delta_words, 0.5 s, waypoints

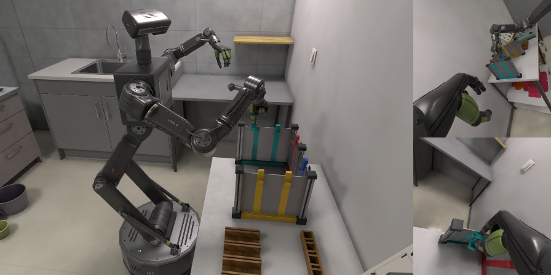R 214 529 1067, -1 100 0, 46 1 89, 1, tips 15 34 124, 16 56 126, 7 45 63, -10 43 56, -22 41 51. L 96 406 1540, 19 94 -29, -52 35 78, 44, tips 15 -17 124, 23 -76 125, 6 -76 125, -10 -40 66, -21 -39 60. Base. Camera 793, 0 50 87, 100 0 0

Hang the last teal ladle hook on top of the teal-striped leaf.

R right 21 up 8 away 29 ccw 18 close 1t501513496i502488496m500500500r499500501l500500500 L right 0 open 1t500500500i500500500m500500500r500500500l500500500 B500500500
